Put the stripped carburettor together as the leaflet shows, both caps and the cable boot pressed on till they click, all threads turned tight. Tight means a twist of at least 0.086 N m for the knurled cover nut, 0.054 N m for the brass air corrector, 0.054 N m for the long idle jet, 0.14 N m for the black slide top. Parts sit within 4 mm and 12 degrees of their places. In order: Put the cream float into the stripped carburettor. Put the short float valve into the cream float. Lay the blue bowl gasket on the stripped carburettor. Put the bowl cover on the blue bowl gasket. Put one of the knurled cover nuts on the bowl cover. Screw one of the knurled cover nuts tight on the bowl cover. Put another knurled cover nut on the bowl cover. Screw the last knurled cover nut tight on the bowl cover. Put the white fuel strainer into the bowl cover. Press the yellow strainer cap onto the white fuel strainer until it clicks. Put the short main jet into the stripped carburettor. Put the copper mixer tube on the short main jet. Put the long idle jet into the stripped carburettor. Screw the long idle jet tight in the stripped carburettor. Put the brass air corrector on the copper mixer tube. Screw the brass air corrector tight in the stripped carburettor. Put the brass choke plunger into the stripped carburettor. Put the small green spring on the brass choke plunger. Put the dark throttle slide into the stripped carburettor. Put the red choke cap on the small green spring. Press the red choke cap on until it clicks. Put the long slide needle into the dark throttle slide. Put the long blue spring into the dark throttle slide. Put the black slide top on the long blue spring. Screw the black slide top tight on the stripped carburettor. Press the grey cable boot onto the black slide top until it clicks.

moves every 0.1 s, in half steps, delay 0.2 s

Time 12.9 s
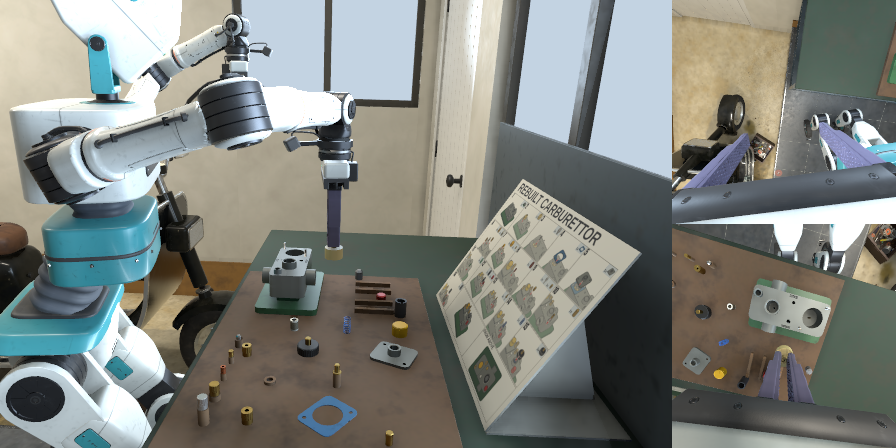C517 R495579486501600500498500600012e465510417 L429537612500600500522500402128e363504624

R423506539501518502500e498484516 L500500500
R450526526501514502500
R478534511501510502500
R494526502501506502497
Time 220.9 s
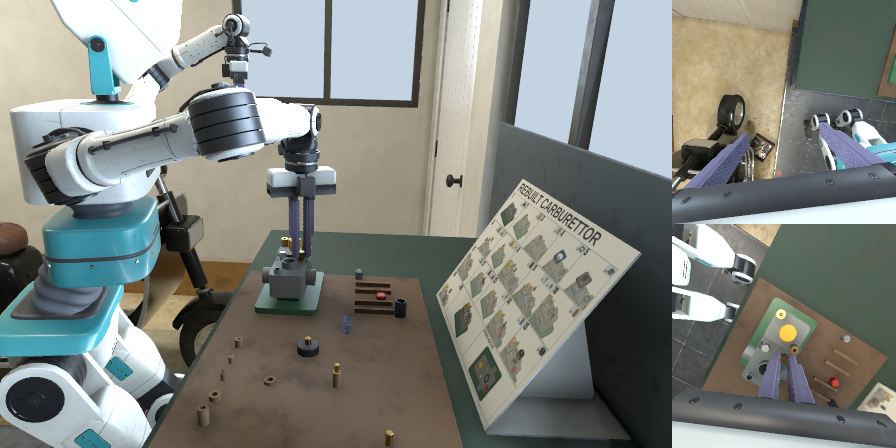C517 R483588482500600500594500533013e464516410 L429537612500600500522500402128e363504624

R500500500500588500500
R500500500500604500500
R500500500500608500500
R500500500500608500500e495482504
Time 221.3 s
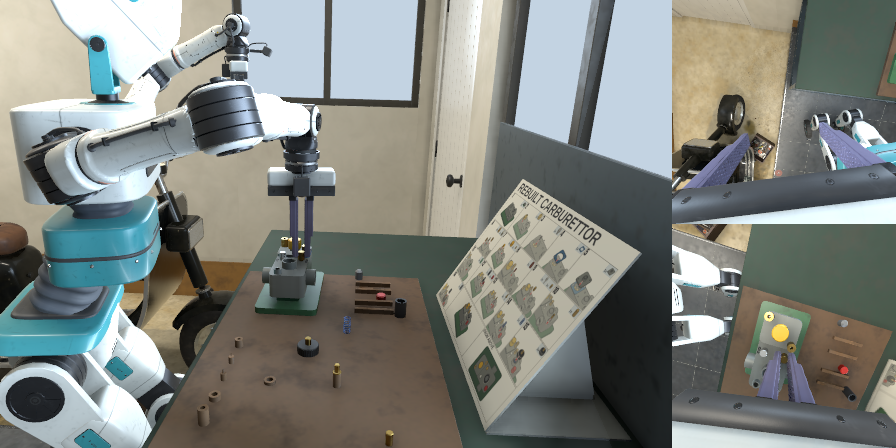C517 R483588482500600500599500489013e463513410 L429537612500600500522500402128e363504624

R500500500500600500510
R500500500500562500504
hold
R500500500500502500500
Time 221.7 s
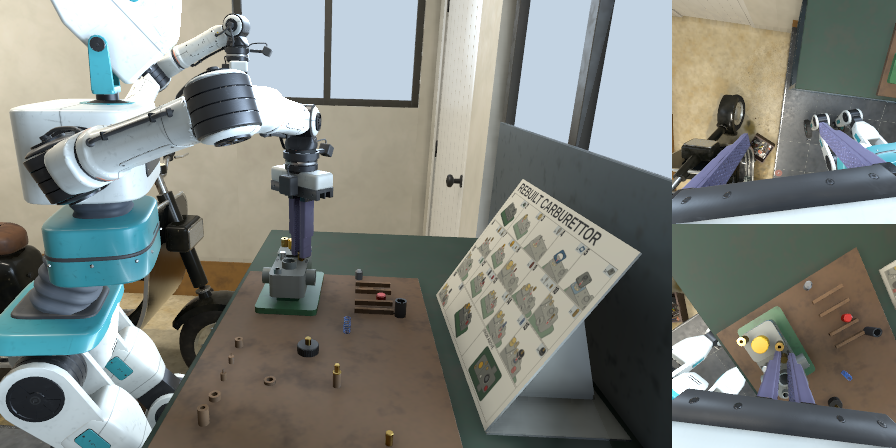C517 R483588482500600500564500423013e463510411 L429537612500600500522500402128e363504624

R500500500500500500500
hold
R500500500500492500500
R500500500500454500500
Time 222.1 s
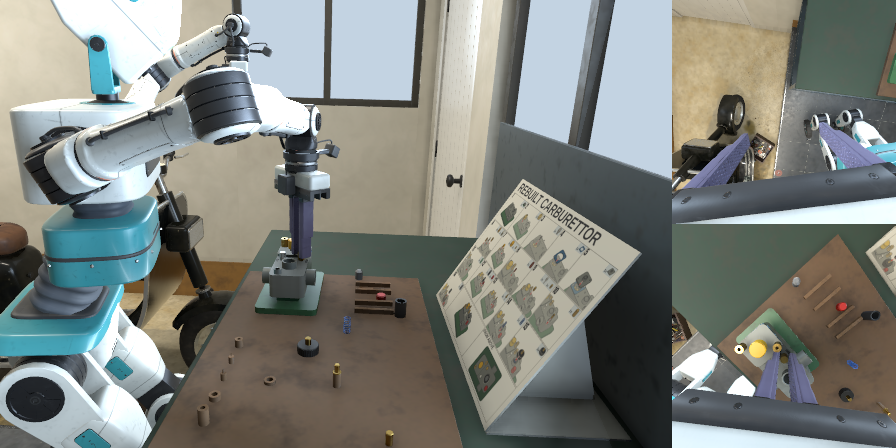C517 R483588483500600500561500421017e463510411 L429537612500600500522500402128e363504624

R500500500500412500500
R500500500500394500500e504512499
R500500500500392500500
R500500500500392500500
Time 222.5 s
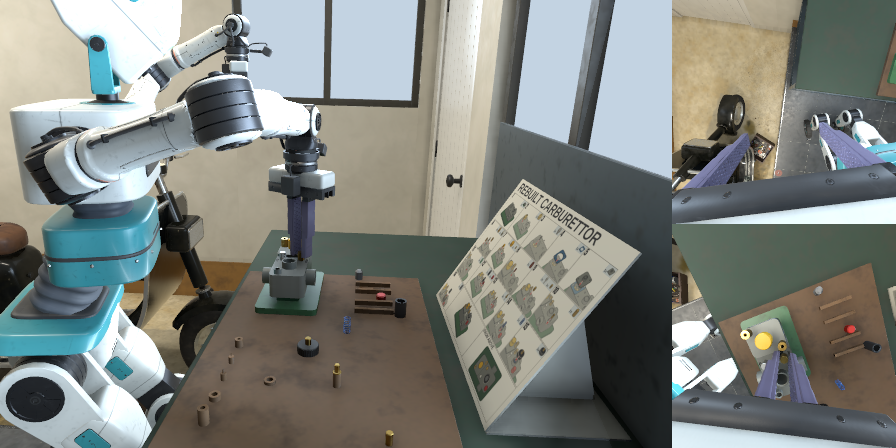C517 R483588483500600500594500466017e463513410 L429537612500600500522500402128e363504624

R500500500500400500500
R500502500500438500500
R500500500
Re499494503
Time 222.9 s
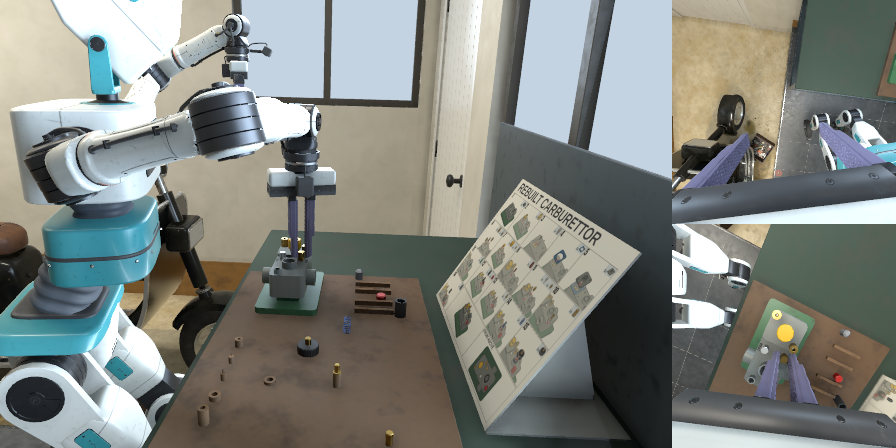C517 R483588483500600500595500532017e464516410 L429537612500600500522500402128e363504624

R500500500500500500483
hold
hold
hold
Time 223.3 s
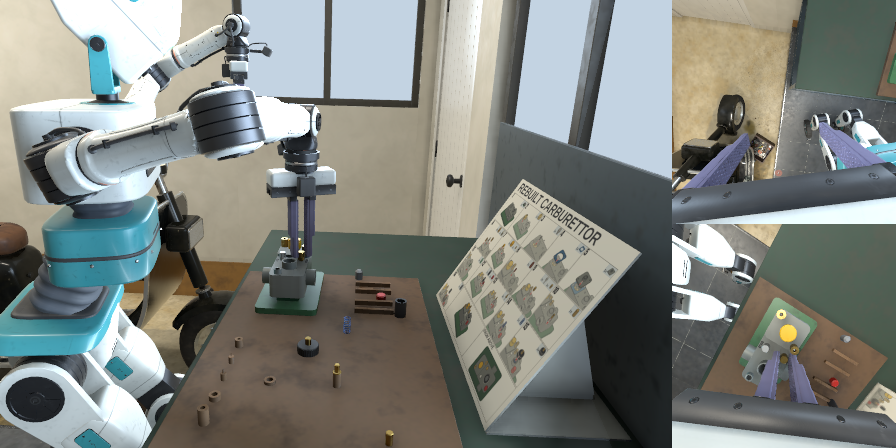C517 R483588483500600500594500534016e464515410 L429537612500600500522500402128e363504624

R500500500500508500500
R500500500500546500500
R500500500500588500500
R500500500500606500500e495482504
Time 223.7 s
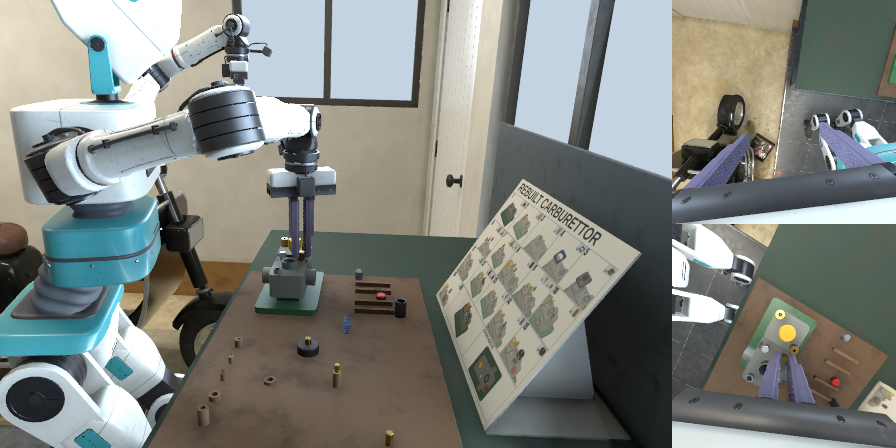C517 R483588483500600500598500519013e464515410 L429537612500600500522500402128e363504624

R500500500500608500500
R500500500500608500500
R500500500500600500510
R500500500500562500504e496488501
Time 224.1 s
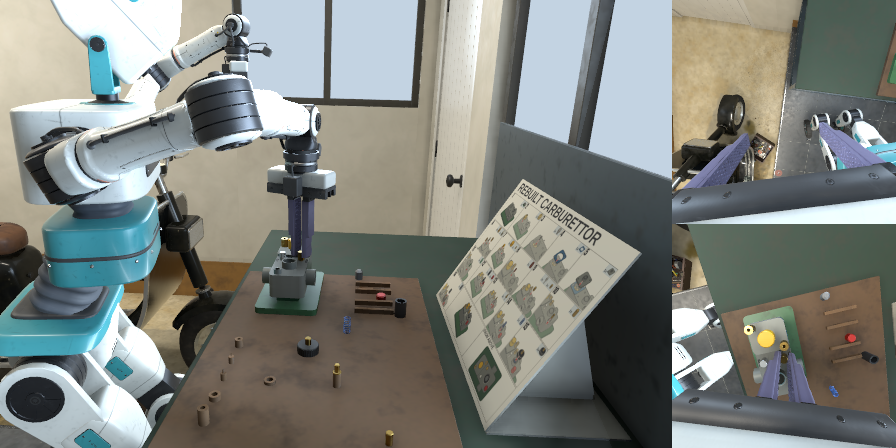C517 R483588483500600500580500441013e463512410 L429537612500600500522500402128e363504624

hold
R500500500500502500500
R500500500500492500500
R500500500500454500500
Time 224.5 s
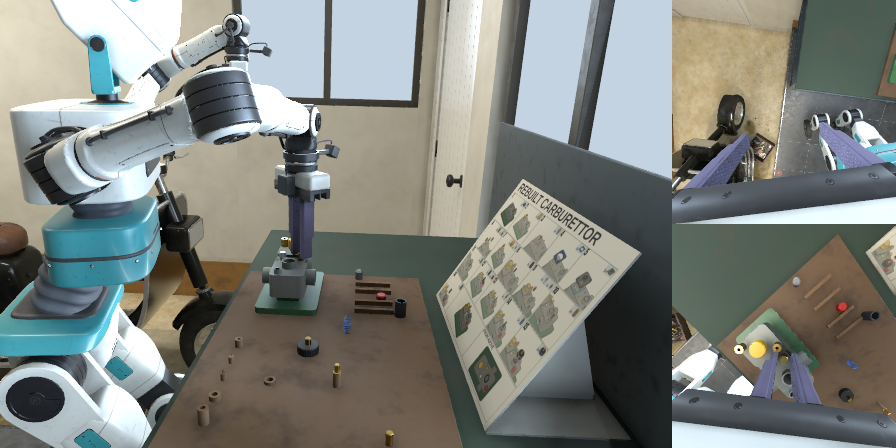C517 R483588483500600500561500421023e463510411 L429537612500600500522500402128e363504624

R500500500500412500500
R500500500500394500500e504512499
R500500500500392500500
R500500500500392500500
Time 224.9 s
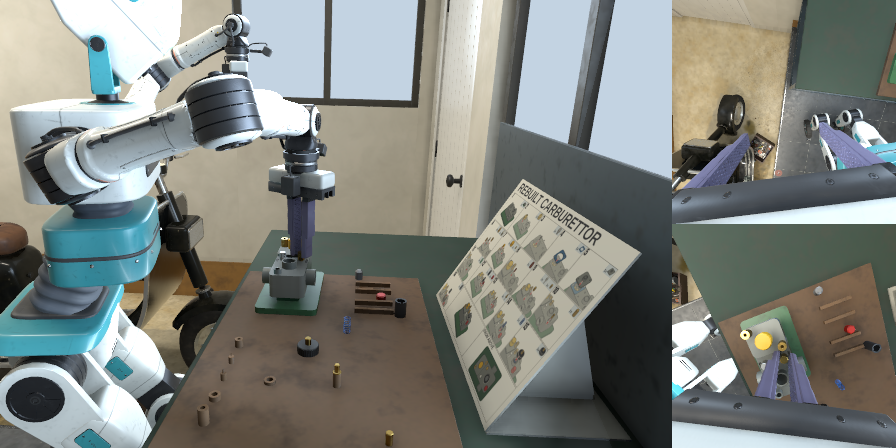C517 R483588483500600500594500466017e463513410 L429537612500600500522500402128e363504624

R500500500500400500500
R500500500500438500500
hold
hold
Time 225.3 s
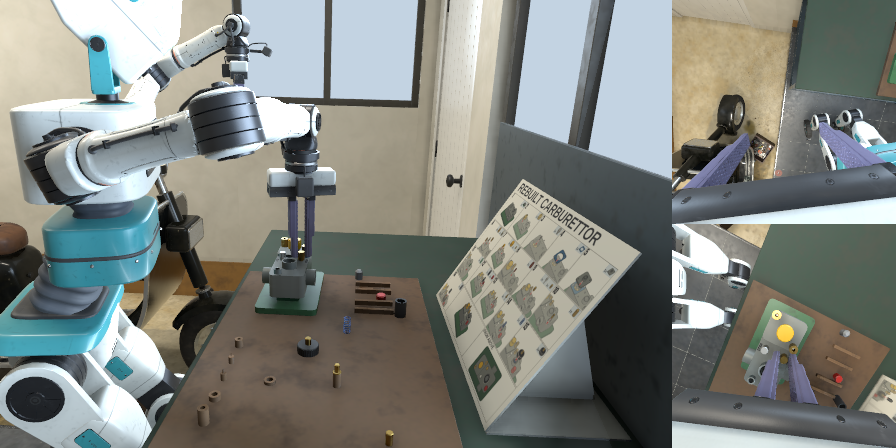C517 R483588483500600500595500532017e464516410 L429537612500600500522500402128e363504624

R500500500498500501483
hold
R500500500500500500500
hold
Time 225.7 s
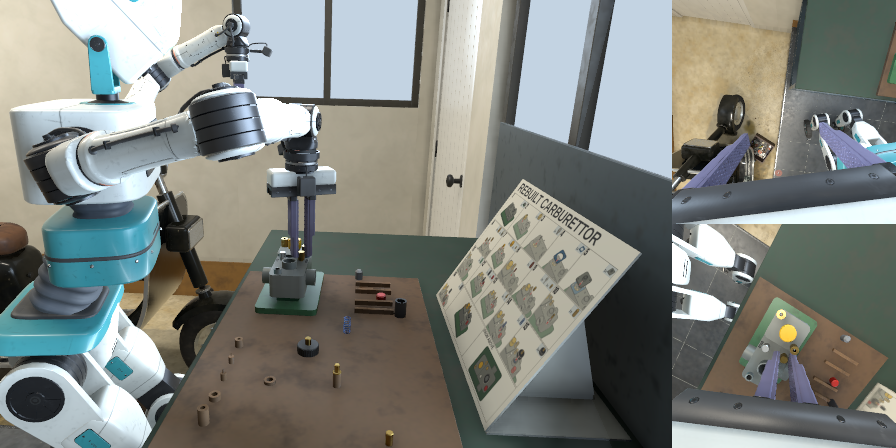C517 R483588483500600500594500534017e464516410 L429537612500600500522500402128e363504624

hold
hold
R500500500500508500500
R500500500500546500500e496488501
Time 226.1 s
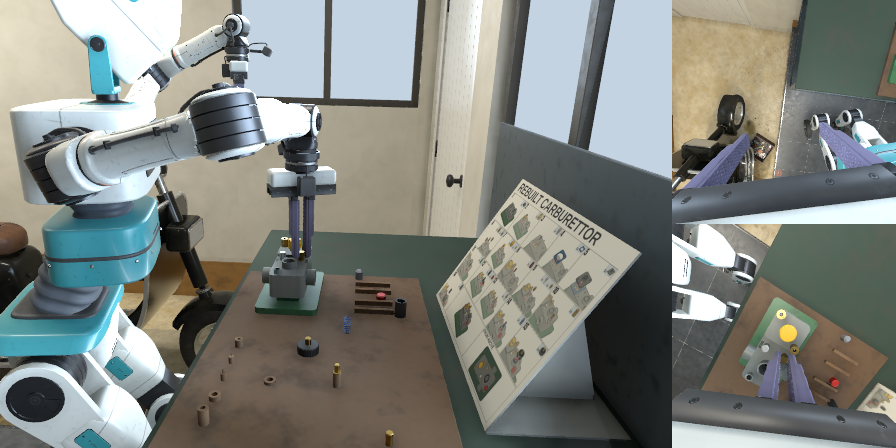C517 R483588483500600500594500534013e464516410 L429537612500600500522500402128e363504624

R500500500500588500500
R500500500500606500500
R500500500500608500500
R500500500500608500500e495480504
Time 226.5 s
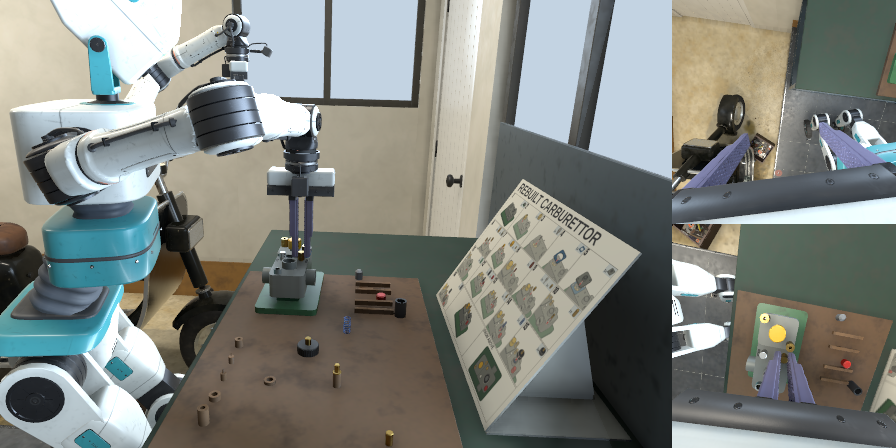C517 R483588483500600500598500478013e464514410 L429537612500600500522500402128e363504624

R500500500500600500510
R500500500500562500505
hold
hold
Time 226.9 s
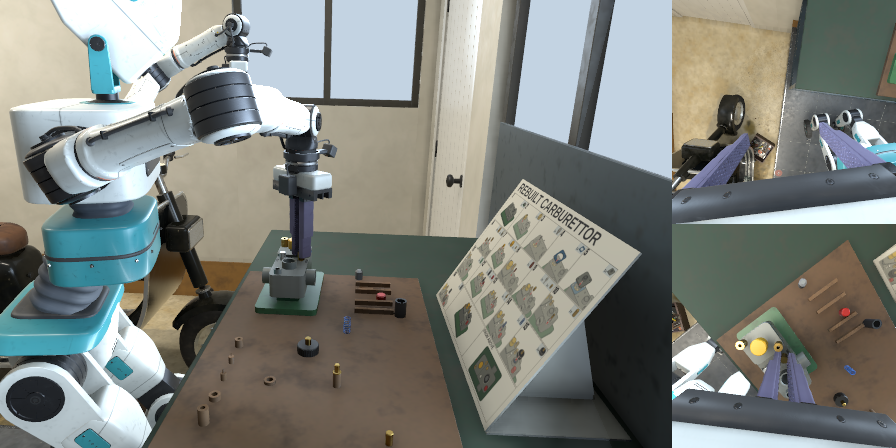C517 R483588483500600500562500422023e463510411 L429537612500600500522500402128e363504624

hold
hold
R500500500500500500500
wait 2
R500500500500454500500
R500500500500408500500
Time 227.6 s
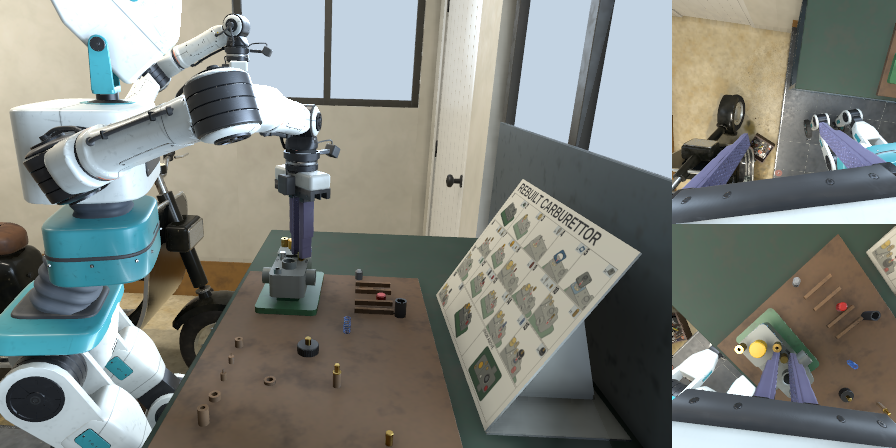C517 R483588483500600500561500421018e463510411 L429537612500600500522500402128e363504624

R500500500500392500500e503512497
R500500500500392500500
R500500500500392500500
R500500500500400500500
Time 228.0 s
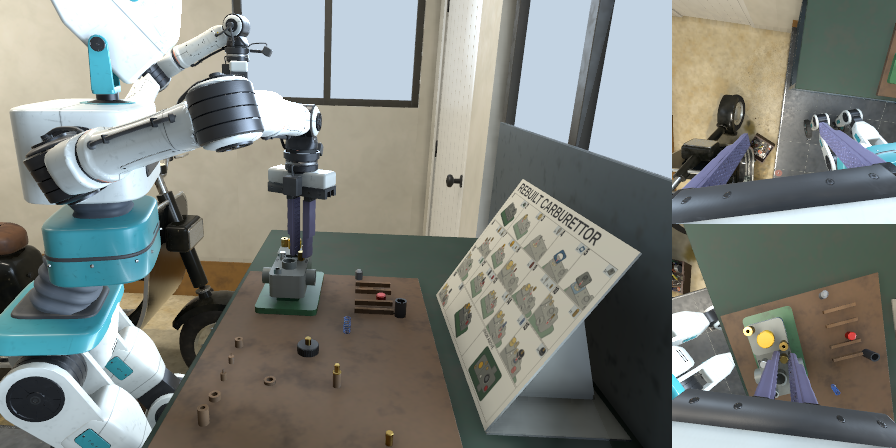C517 R483588483500600500597500475018e464514410 L429537612500600500522500402128e363504624

R500502500500438500500
R500500500
R500500500500498500500
R500500500500500500483
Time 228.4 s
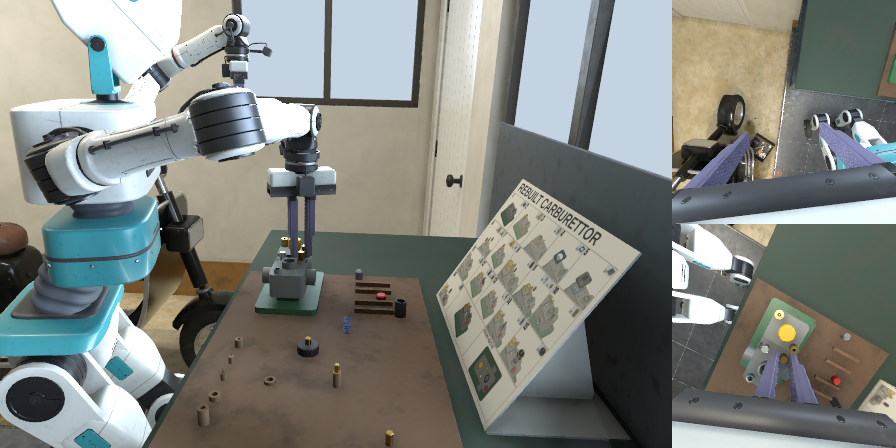C517 R483588483500600500594500533018e464516410 L429537612500600500522500402128e363504624

hold
hold
hold
hold
hold
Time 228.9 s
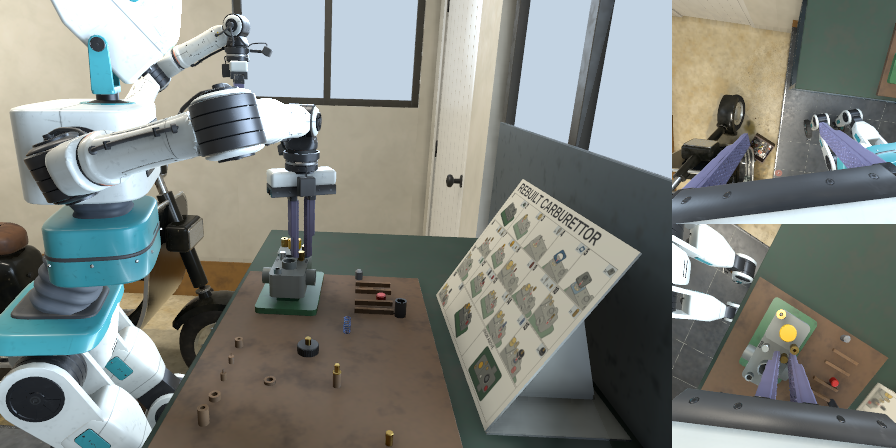C517 R483588482500600500594500533013e464516410 L429537612500600500522500402128e363504624

R500500500500508500500
R500500500500546500500e496486501
R500500500500586500500
R500500500500604500500
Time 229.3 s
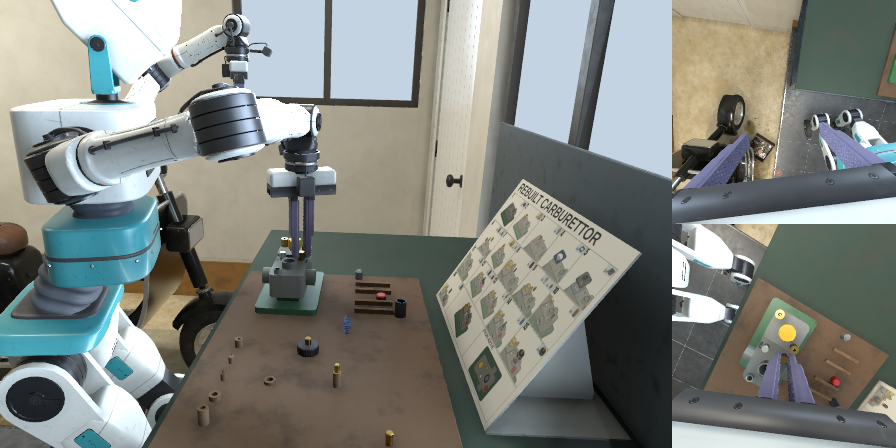C517 R483588482500600500598500518013e464515410 L429537612500600500522500402128e363504624

R500500500500608500500
R500500500500608500500e495482504
R500500500500600500510
R500500500500562500504
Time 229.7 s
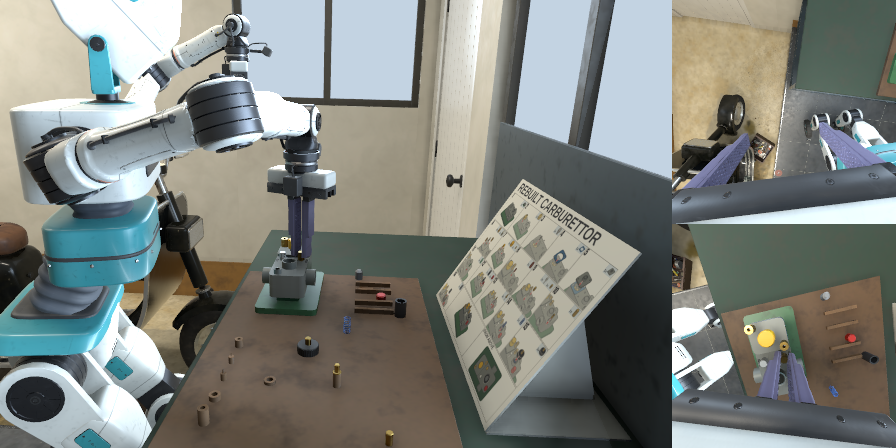C517 R483588482500600500581500441013e463512411 L429537612500600500522500402128e363504624

R500500500500522500500
hold
R500500500500492500500
R500500500500452500500
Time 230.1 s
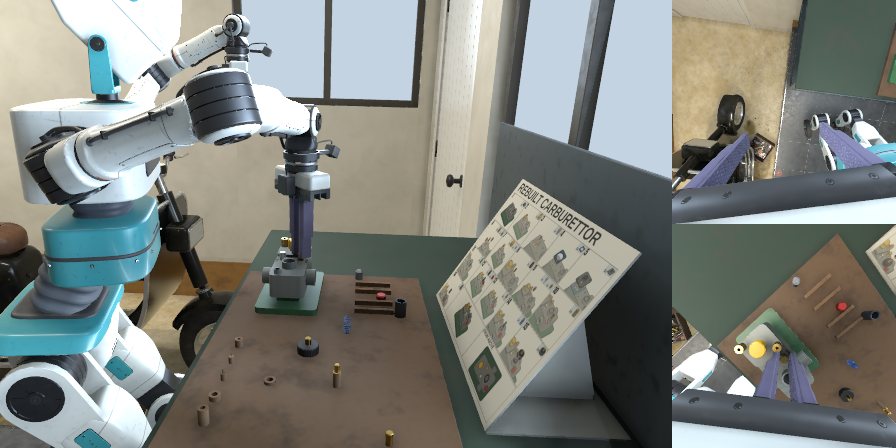C517 R483588482500600500561500421017e463510411 L429537612500600500522500402128e363504624

R500500500500412500500
R500500500500396500500e502512495
R500500500500392500500
R500500500500392500500
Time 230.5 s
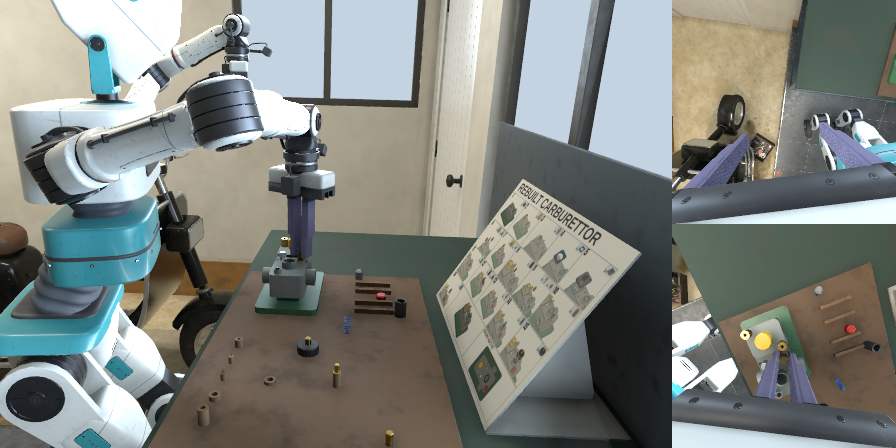C517 R483588483500600500594500465017e463513410 L429537612500600500522500402128e363504624

R500500500500400500500e503512497
R500500500500438500500
R500500500500478500500
hold
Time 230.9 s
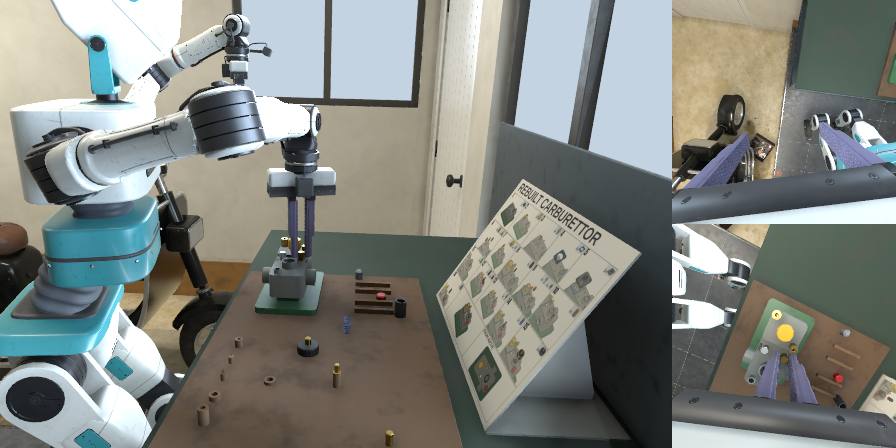C517 R483588483500600500595500532017e464515410 L429537612500600500522500402128e363504624

R500500500500500500483
hold
hold
hold
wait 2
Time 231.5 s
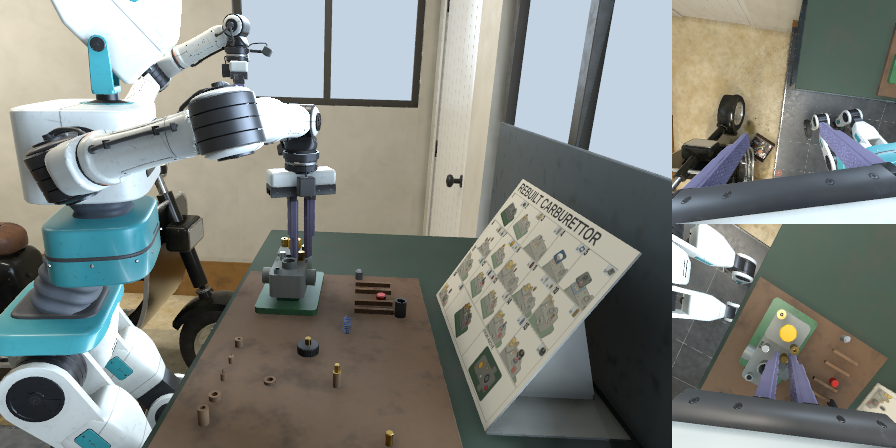C517 R483588483500600500594500534014e464516410 L429537612500600500522500402128e363504624

R500500500500508500500
R500500500500548500500
R500500500500588500500
R500500500500604500500e495482504
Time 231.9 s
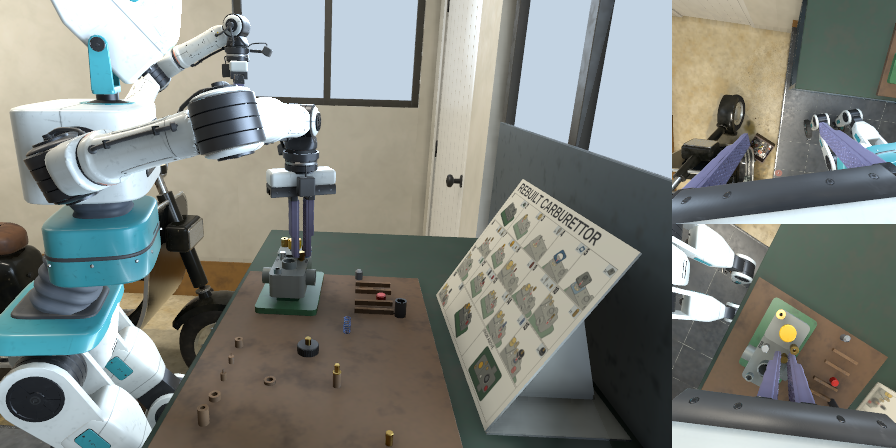C517 R483588483500600500596500526013e464515410 L429537612500600500522500402128e363504624

R500500500501608502500
R500500500501608502500
R500500500500600500510e495482504
R500500500500562500504
